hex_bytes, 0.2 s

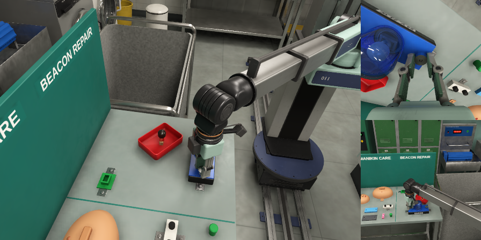R 95 600 459, 0 100 0, 40 0 -92, 24. Camera 651, 4 68 74, 100 -6 0

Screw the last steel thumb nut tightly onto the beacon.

7FE8038048017FFDA2DD9
